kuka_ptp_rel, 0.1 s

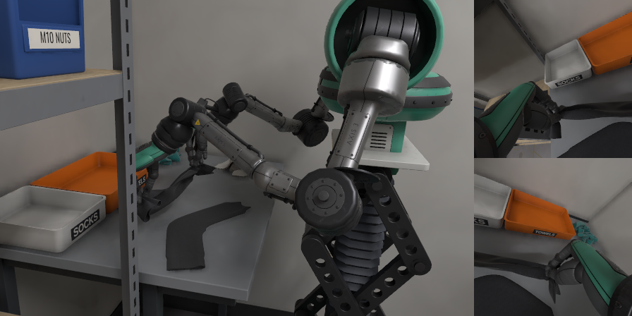R joints 21 14 -46 113 -10 -99 74, 433 -40 139, 6 11 -99, 89 -46 0, 0, tips 17 41 125, 22 48 125, 8 50 126, -12 47 122, -28 49 109. L joints 8 31 -17 117 12 -80 47, 470 220 137, 4 -12 -99, -95 -30 0, 0, tips 15 -36 125, 21 -50 126, 2 -49 124, -12 -47 122, -27 -49 109. Torso joints 380. Base. Camera 106 942 470, 20 -94 -29, -97 -22 5

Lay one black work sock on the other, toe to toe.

R: PTP_REL {A1 -1.87, A2 0.70, A3 -0.94, A4 -0.15, A5 -1.21, A6 1.61, A7 1.36}
L: PTP_REL {A1 -3.20, A2 0.37, A3 0.08, A4 0.80, A5 -1.34, A6 2.07, A7 0.88}
